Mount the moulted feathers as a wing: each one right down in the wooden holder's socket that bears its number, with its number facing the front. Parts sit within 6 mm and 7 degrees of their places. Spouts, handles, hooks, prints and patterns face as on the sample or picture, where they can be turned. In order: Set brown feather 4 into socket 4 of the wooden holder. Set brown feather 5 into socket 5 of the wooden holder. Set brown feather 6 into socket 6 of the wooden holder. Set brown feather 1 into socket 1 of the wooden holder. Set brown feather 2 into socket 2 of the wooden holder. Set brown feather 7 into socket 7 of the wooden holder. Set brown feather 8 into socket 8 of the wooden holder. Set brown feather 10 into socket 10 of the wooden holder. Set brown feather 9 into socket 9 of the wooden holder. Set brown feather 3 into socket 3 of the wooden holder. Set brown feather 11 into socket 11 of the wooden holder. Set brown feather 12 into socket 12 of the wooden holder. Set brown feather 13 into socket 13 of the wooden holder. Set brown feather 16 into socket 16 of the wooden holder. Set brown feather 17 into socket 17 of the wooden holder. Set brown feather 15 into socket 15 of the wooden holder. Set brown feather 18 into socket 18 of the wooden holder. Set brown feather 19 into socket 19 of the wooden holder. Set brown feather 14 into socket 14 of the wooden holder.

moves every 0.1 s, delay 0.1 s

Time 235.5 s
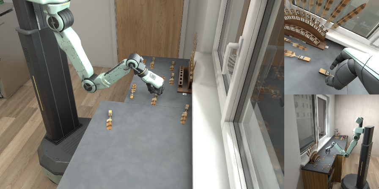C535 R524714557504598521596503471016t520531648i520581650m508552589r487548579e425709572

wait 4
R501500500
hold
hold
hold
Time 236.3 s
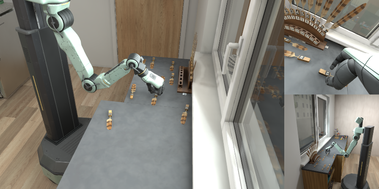C535 R524715557504598521596503471016t520531648i520581650m508552589r487548579e425708572

R500506499t500501501i501497500
R501512499499501499500t500503501i501495500
R501511500t500504500i501495500
R500506500t499506500i500495500
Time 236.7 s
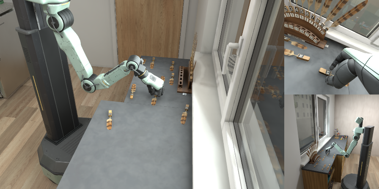C535 R524718557505598520595502470011t520535649i521576650m508552589r487548579e423709573

Rt499505500i500495500
Rt500505500i500495500
Rt500506500i501494500
R500502500t500506500i501494500
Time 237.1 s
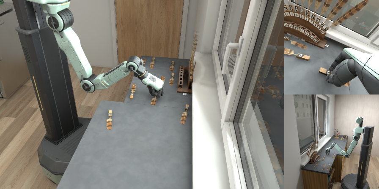C535 R524718557505598520595501470005t520538650i522571651m508552589r487548579e423709573

Rt500503499i500498499
R500502500t500510497i501492497m500500498r500500499
R500500500t501516495i502486495m500500496r500500496
R500496500t502520493i503483494
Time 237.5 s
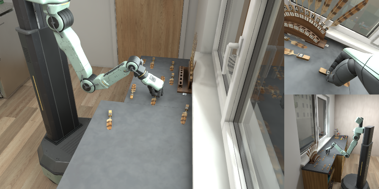C535 R524718557505598520595502470003t519540649i521570650m508553587r487548578e423709573

R501490501t502516495i503485495m500500496r500500496
R502485505499499500500t501510497i502490497m500500496r500500497
R507481516497496499500t501508498i501492497m500500496r500500497
R512480528493493497500m500500496r500501497
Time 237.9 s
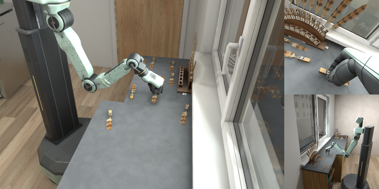C535 R526711562505598517596499474002t520540649i522570650m508553582r487548573e426708573

R516482540486487495500t501508498m500500496r500501497
R518484548479481493500m500500496r500501497
R519488550475477491500
R518491549474475489500t501509497i501491497m500501497r500501498
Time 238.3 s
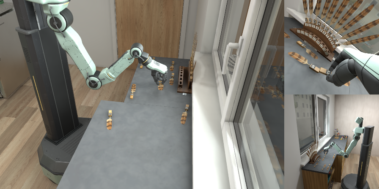C535 R534706579514599491599486500003t520540649i522570650m508553578r487550569e430707582

R516493547474474489500t501511497i501489497
R515494546473474489500t502513496i502487496r500502498
R514495544473474489500t502514496i503486495
R514496542474475490500t502516495i503484494
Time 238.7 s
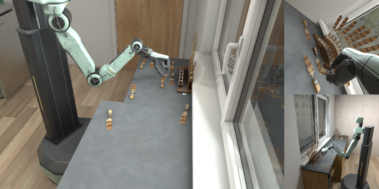C535 R542702598538584462587481545003t520540649i522570650m508554576r487552567e427708590

R514497541474474490500t502518494i503483493
R514498540473474489500i502483494
R515499540473474489500
R516499540474474490500
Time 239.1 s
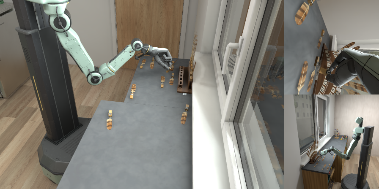C535 R549699616567557453560496580002t520541648i521570650m508554576r487552567e425709595

R518498540475475490500
R519499540475475490500
R521500540476477491500
R523500537480480492500
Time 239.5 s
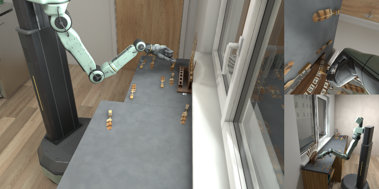C535 R558697634589529464529524592002t520541648i521570650m508554575r487552567e429707599

R524504529486485494500
R524507520491490497500
R520509509496495499500
R514509499
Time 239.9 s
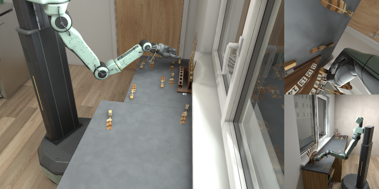C535 R569700645595518475517538591002t520541648i521570650m508554575r487552567e436703603

R507507495
Rt502515496i503484495
R500500499500500500500t502509498i502490497
Rt501507498i501492497
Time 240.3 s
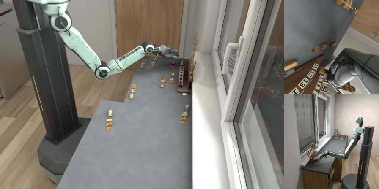C535 R570701644595518475517538591003t520540649i522570650m508554575r487552567e437702602

Rt501508498
R500502497500498501500i501491497
R501503495501496503500
R501505494
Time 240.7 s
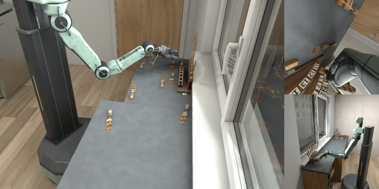C535 R570702643595520478513538592003t520540649i521570650m508554575r487552567e437702601

R500506495
R499505497
Rt502510497
Rt502512496i502488496
